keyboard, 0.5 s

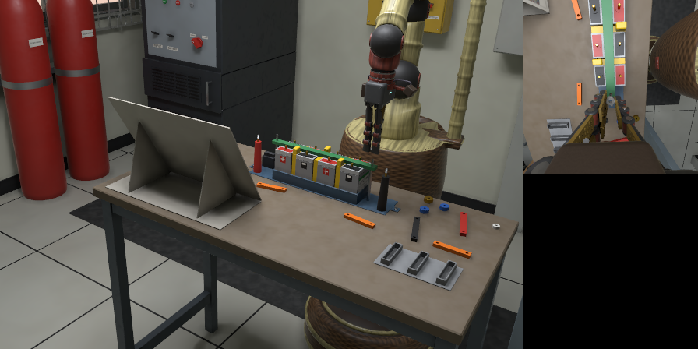R 317 538 1368, -1 100 0, 56 1 83, 15. Base. Camera 713, 1 42 91, 100 -2 0

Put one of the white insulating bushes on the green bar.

> d1 f15 w1 x9
